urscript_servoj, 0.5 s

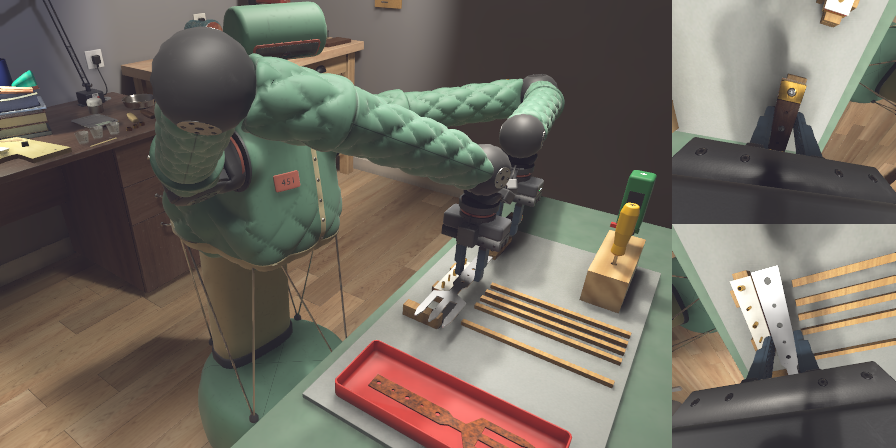R joints 127 23 -120 117 -64 64 -20, 621 24 74, 0 0 -100, 99 16 0, 28. L joints 100 59 -89 130 99 -94 -9, 578 231 73, 0 0 -100, -99 -17 0, 28. Torso joints 445. Camera 1024 -714 625, -63 60 -49, 69 72 0
servoj([2.2193, 0.3942, -2.1002, 2.0392, -1.1156, 1.1176, -0.3516]) # right
rq_move(191) # right
servoj([1.7376, 1.0345, -1.5520, 2.2703, 1.7333, -1.6346, -0.1585]) # left
rq_move(191) # left
set_torso([0.445])

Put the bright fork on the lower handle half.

servoj([2.2392, 0.4053, -2.1011, 2.1181, -1.1258, 1.0962, -0.2929]) # right
rq_move(212) # right
servoj([1.7377, 1.0341, -1.5522, 2.2694, 1.7333, -1.6354, -0.1590]) # left
rq_move(209) # left
